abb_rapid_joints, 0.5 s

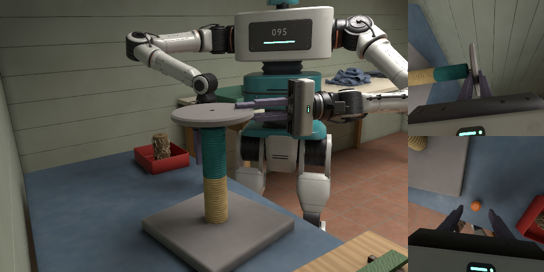R joints 90 47 -116 121 -104 68 -78, 357 -192 79, 0 0 -100, -43 -90 0, 77. L joints 45 36 -57 96 129 -17 18, 564 -34 301, 43 -90 0, 0 0 100, 16. Torso joints 358. Base. Camera 1274 136 461, -90 -33 -28, -33 94 -5
T_ROB_R: MoveAbsJ [90.1,47.2,-115.9,121.1,-103.9,68.1,-78.0], vmax, fine, tool0;
T_ROB_R: g_MoveTo 76.6;
T_ROB_L: MoveAbsJ [44.8,36.3,-57.3,96.5,128.5,-17.3,17.5], vmax, fine, tool0;
T_ROB_L: g_MoveTo 15.7;
Set_torso [358.2];
Set_base [0.0,0.0,0.0];

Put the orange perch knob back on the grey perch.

T_ROB_R: MoveAbsJ [90.1,47.1,-115.9,121.1,-103.9,68.1,-77.9], vmax, fine, tool0;
T_ROB_L: MoveAbsJ [39.0,33.6,-51.5,94.7,130.1,-20.7,11.4], vmax, fine, tool0;
T_ROB_L: g_MoveTo 6.4;
